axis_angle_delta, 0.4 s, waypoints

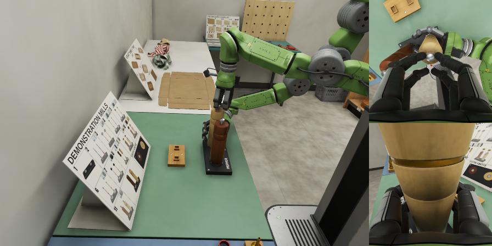R 631 -17 900, 48 87 -11, 88 -48 0, 24, tips 18 -20 146, 18 20 147, -18 20 147, -18 -20 147. L 594 -51 1027, 0 0 -100, -42 -91 0, 15, tips 19 15 146, 18 -16 146, -18 -10 145, -18 9 145. Base. Camera 787 821 1480, -4 -85 -52, -100 2 5

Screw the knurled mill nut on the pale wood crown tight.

right gripper: 2.4; thumb: 0.0 0.0 0.0; index: 0.0 0.0 0.0; middle: 0.0 0.0 0.0; ring: 0.0 0.0 0.0
left position: 0.6 0.7 0.0; rotation: -0.01 0.01 -1.00 29.2; gripper: 0.0; thumb: 0.0 -1.0 -0.4; index: 0.0 1.3 -0.5; middle: 0.0 0.8 -0.3; ring: 0.0 -0.8 -0.4
